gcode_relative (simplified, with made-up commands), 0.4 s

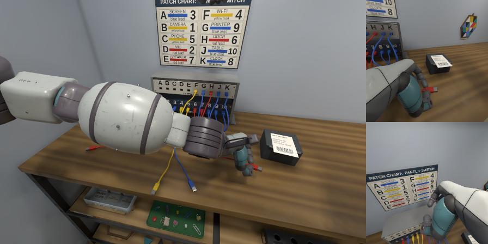R 838 -132 501, 41 34 -84, 64 -77 0, 14, tips 24 34 133, 26 83 136, 9 54 93. L 566 -254 64, -24 -51 -83, -91 42 0, 1, tips 25 -40 133, 28 -70 136, 9 -54 81. Base. Head -5 34. Camera 264 -8 456, 83 -7 -56, -9 -100 0

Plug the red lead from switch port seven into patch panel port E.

T1 G91 G1 X0.0 Y0.0 Z0.0 A0.0 B0.0 C0.0 S13.2
T2 G91 G1 X20.2 Y19.3 Z64.3 A0.0 B-0.2 C12.6 S0.0
T2 M100 (thumb) -0.2 -1.9 -1.4
T2 M100 (index) -0.1 1.2 -1.0
T2 M100 (middle) 0.0 -1.7 -2.1
